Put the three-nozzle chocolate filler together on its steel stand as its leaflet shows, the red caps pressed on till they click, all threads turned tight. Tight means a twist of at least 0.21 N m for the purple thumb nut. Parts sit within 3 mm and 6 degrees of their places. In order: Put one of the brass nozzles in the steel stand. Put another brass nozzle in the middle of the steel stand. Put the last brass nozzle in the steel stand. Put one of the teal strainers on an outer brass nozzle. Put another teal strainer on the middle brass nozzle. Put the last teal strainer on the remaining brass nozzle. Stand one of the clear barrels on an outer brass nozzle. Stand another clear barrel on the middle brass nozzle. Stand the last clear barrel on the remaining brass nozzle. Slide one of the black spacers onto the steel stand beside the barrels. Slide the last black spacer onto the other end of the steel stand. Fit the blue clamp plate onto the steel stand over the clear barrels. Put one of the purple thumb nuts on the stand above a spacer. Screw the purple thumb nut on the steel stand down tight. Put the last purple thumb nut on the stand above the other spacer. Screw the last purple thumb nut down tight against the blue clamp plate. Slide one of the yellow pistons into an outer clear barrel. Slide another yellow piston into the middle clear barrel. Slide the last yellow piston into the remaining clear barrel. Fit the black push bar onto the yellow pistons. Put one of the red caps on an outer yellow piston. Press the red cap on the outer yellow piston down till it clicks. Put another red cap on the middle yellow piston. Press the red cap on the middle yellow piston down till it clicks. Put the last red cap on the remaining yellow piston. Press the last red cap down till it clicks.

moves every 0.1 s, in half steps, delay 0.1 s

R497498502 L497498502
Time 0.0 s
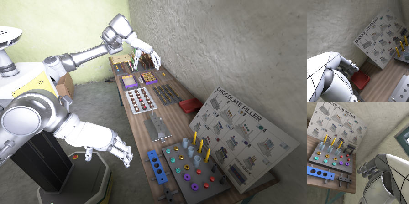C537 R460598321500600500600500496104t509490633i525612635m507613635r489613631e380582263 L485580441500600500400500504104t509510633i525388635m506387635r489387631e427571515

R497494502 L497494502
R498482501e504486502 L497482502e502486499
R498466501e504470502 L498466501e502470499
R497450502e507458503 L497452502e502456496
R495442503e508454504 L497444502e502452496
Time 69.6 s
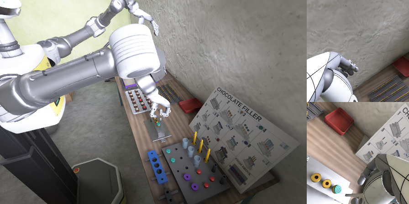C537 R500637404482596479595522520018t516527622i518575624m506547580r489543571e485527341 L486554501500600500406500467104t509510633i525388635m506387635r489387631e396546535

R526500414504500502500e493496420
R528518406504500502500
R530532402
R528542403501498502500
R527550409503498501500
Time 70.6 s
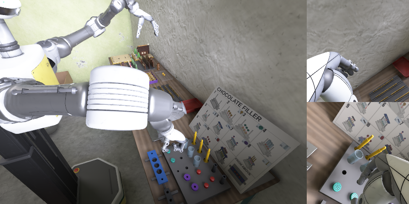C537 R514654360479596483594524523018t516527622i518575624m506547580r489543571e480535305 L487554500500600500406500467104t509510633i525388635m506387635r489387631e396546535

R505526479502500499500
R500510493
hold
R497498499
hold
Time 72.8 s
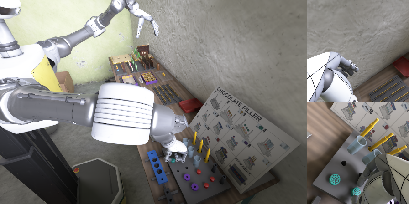C537 R515664356480597484594523523009t517532622i518569623m506547580r489543571e482543304 L487554500500600500406500467104t509510633i525388635m506387635r489387631e396546535

Rt501505500i500496501
Rt500501500i499501501
Rt500503499i500498499
Rt501506498i501495498m500500497r500500497
Rt501507498i501494498
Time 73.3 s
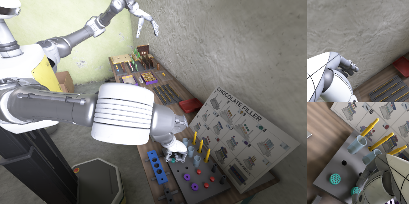C537 R515664356480597484594523523005t517535623i518566623m506547580r489543571e482543305 L487554500500600500406500467104t509510633i525388635m506387635r489387631e396546535

R497500499t501507498m500500496r500500497
R497496499t501507498m500500497r500500497
R497476499t501507498m501500497r500500497
R497452502t501507498m501500497r500500497
R492426517t501507498m500500497r500501497
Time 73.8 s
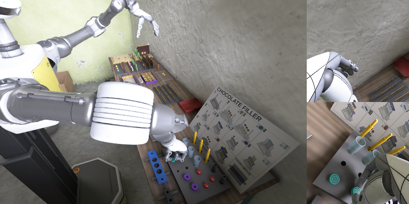C537 R515661356480597484594524523004t517536623i519566623m507547574r489543566e481542304 L487554500500600500406500467104t509510633i525388635m506387635r489387631e396546535

R485412535e489448505
R480408555t500507498m500500497r500501497e493446522
R475412570499500503500e498452533
R472420580e503458547
R471428585t500507497m500501498r500501499
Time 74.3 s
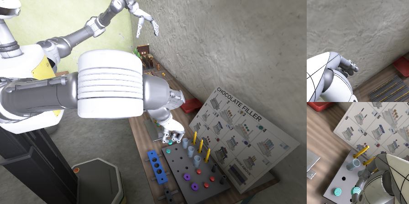C537 R511640368479597484594524523004t517536623i519566623m507547570r489545562e479529306 L487554500500600500406500467104t509510633i525388635m506387635r489387631e396546535

R469438589
R468446595
R465456601501502502500t500507498m500501499r500501499
R464470603t500506498
R466490596t500506498e512500596
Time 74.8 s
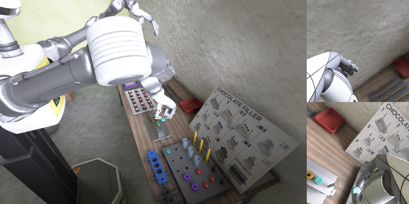C537 R504626393478596484594525522005t517536623i519566623m507548568r489546560e480521321 L487554500500600500406500467104t509510633i525388635m506387635r489387631e396546535

R471512588498500501500t500507497e512510596
R474536576
R479556561t500507497
R484574540t500507498
R488584525t500507498
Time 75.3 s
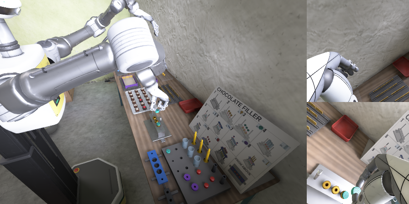C537 R497634413478596482594526522005t517536623i519566623m507549568r489546560e484525344 L487554501500600500406500467104t509510633i525388635m506387635r489387631e396546535

R492576513t500507498
R496558505t500507497
R497530499t500507497
R498510497t500507497
Rt500506498
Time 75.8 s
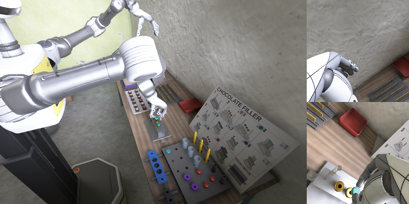C537 R496648416478596483594526522005t517536623i519566623m507549568r489546560e486536352 L487554501500600500406500467104t509510633i525388635m506387635r489387631e396546535

Rt500506498
R501500497t500507498
R498506497t500507497
R498514497501500497500t500507497
R496518498t500507497
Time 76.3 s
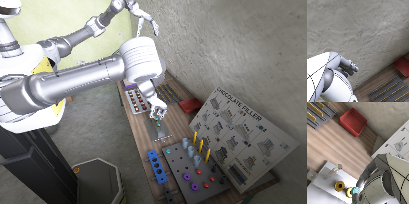C537 R496650416478596483594526522005t517536623i519566623m507549568r489546560e486537352 L487554501500600500406500467104t509510633i525388635m506387635r489387631e396546535

R498516497t500507498e500512514
R498512497t500507498
R499508498t500507498
R499506498t500507497
Rt500507497
